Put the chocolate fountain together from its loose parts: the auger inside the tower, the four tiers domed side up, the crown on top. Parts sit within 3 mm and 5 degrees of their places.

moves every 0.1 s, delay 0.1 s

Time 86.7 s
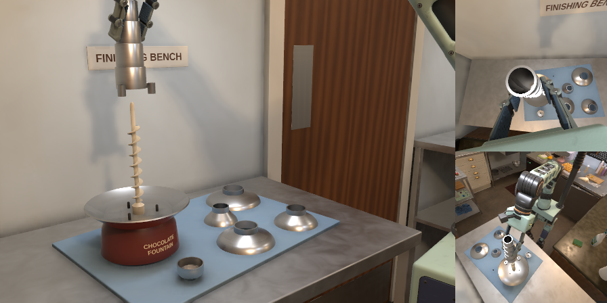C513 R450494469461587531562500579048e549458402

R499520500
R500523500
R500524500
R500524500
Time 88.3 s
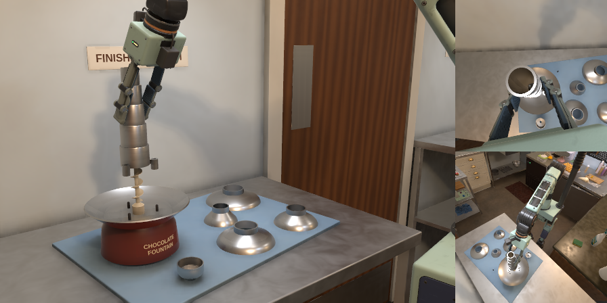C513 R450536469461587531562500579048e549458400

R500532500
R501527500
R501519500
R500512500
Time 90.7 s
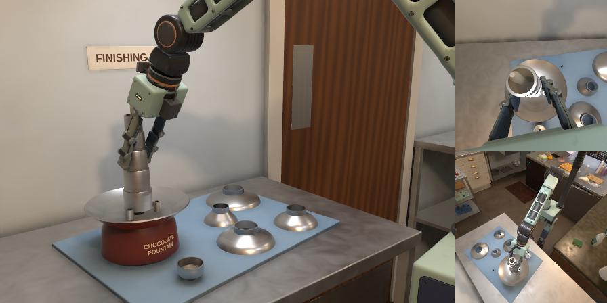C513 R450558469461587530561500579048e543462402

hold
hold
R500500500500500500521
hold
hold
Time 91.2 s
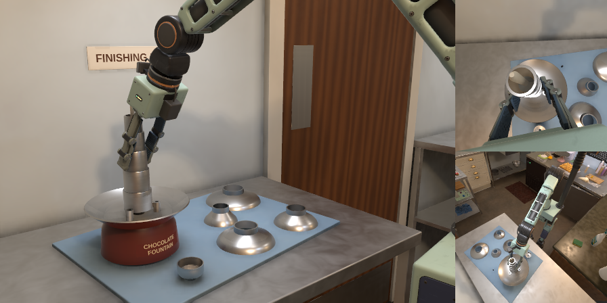C513 R450559469461587531561500579050e543462402

hold
hold
hold
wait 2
R506499496
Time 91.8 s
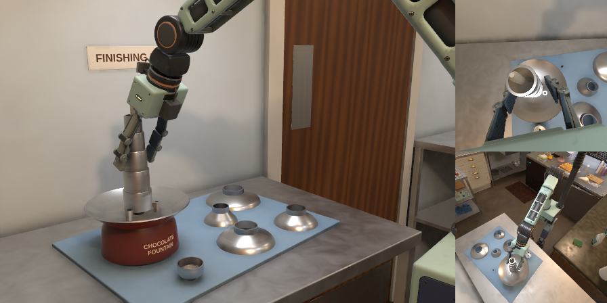C513 R450559469461587530561500579069e543462402

R513498491e509492489
R523499487500501500500e515487487
R530503487
R534507496501501500500
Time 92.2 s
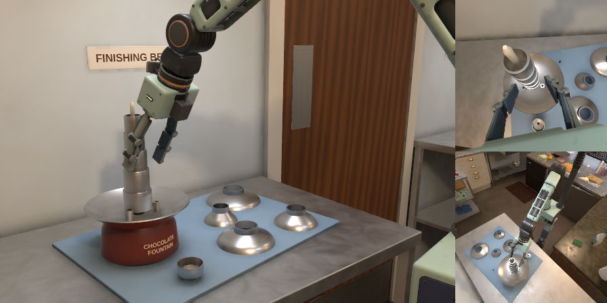C513 R457558465461587531561500579069e547459399

R534511505501501500523
R533513517500501500500
R532514529500502500500
R529514539500502501500
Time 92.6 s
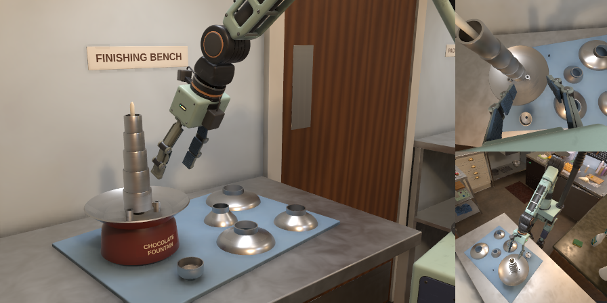C513 R472563469461586533563499578085e555454400

R525513543
R524513546500502500500
R521512546
R519512546501501501500
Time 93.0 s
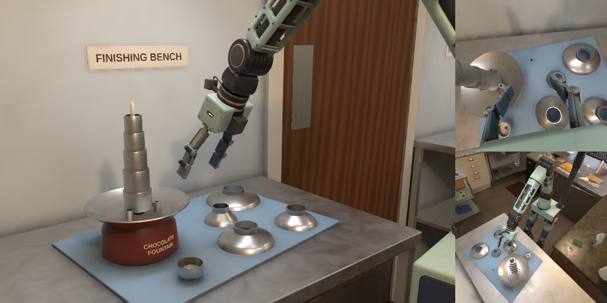C513 R483569488461586534565500576092e558455412

R520512548501502501500
R520512547
R520513546501502501500
R520515546
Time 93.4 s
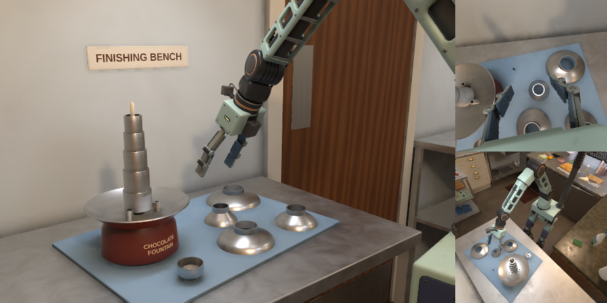C513 R492575509461585535567499575092e561460428

R520516545501502501500
R521519544501502501500
R519521540
R515522534501501501500
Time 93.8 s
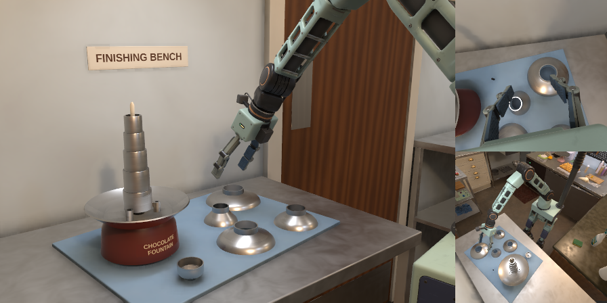C513 R501582529461584537569500573092e566468443

R510521527
R506517519
R503513513
R501507507
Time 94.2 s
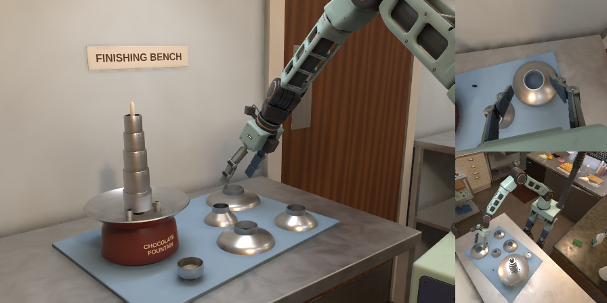C513 R506591540461584538569500572092e569478453

R500504503
R500502501500501500500
hold
hold
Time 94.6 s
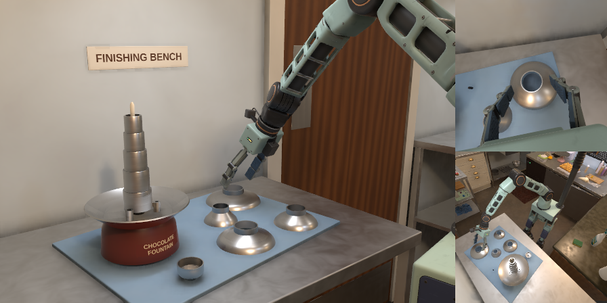C513 R506593541461584538570500572092e568480455

R497505503501500500486
R495512505
R494514505
R495511505500500501500
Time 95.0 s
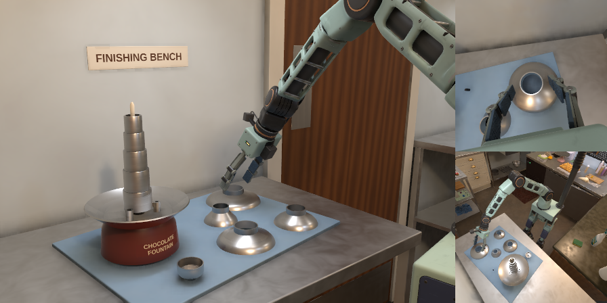C513 R504596543461584539570499572080e567482456

R496506504
R498504502
hold
hold
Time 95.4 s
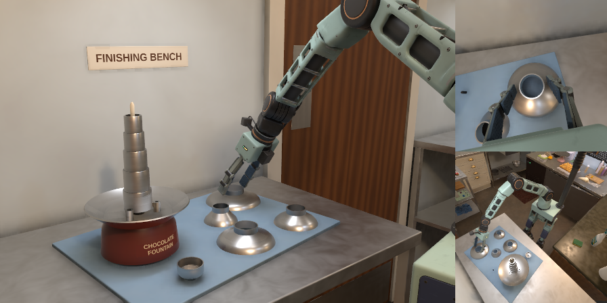C513 R503599544460583539570500572078e566486458

R501500500500500500460
R500500500500500500460
R500500500500500500460
R500500500500500500460
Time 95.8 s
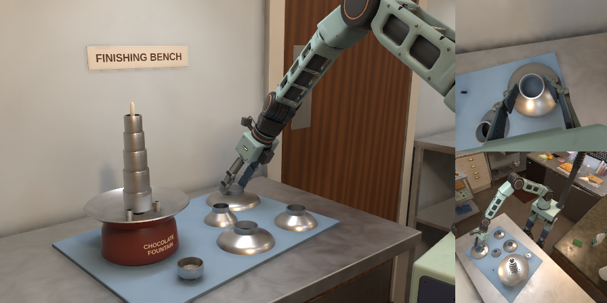C513 R503599544460583539570500572062e566486458

R500500500500500500490
R500500500500500500490
R500500500500500500490
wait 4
R500493500
R500485499
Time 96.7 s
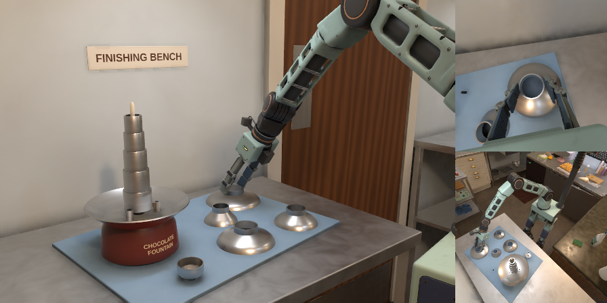C513 R503599544460583539570500572061e567486458

R498475495e496484486
R495468489500499500500
R491461483500498500500
R490456479500497500500
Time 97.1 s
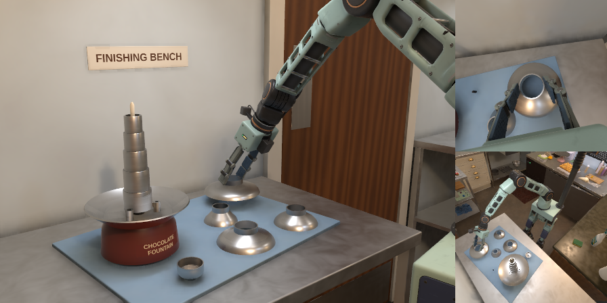C513 R502589542460583539569500572061e566479453

R490455477500497500500
R489455476500497500500
R488455475499497500500
R488455474499497499500
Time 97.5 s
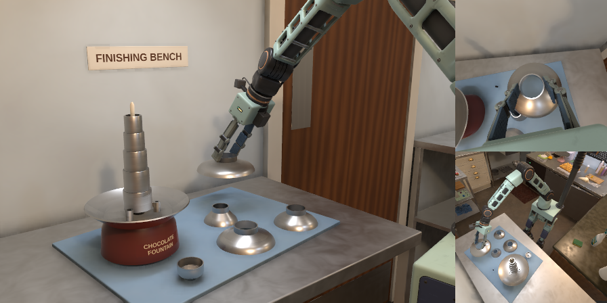C513 R497569532458583537566500575061e566467441

R487455474500497500500
R486456473500497500500
R486457472500496500500
R485458472500496500500
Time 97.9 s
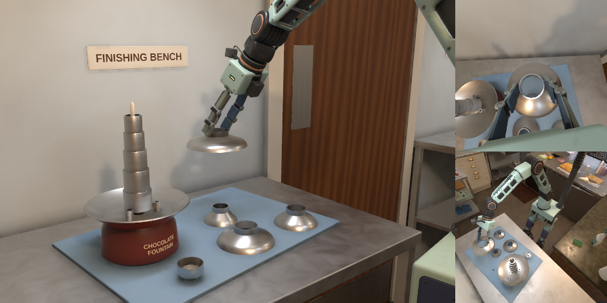C513 R492549520457583535563500578061e568458428

R484460471500497500500
R483461471500497500500
R480462469500497500500
R479464467499497500500
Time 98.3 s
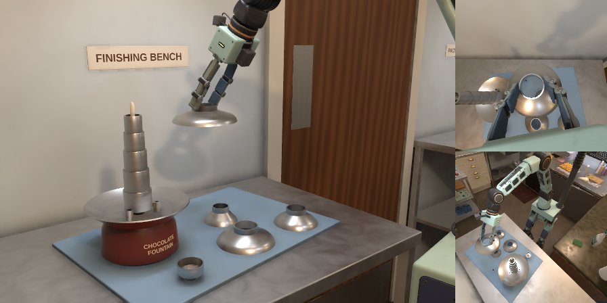C513 R484531507455583533559499581061e570452418

R476468466499497500500
R474471466500497500500
R471477464500496500500
R468483463500496500500
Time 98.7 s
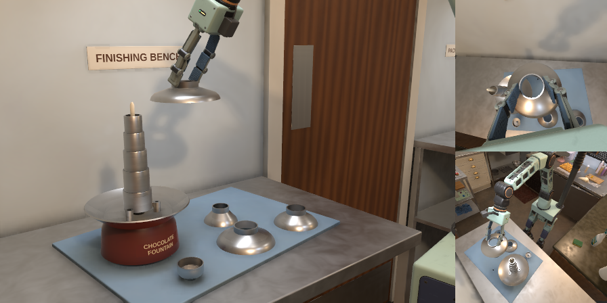C513 R474517492454583531555500584061e570450411

R465492464500497501500
R464499465500497501500
R468505471
R474510478500498500500
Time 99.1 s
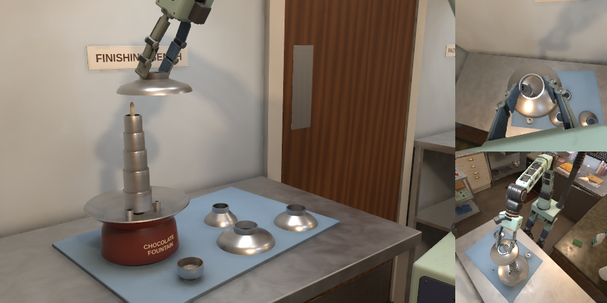C513 R459512476452583528551500586061e565451408

R483513487
R491515493
R497522498
R499531499
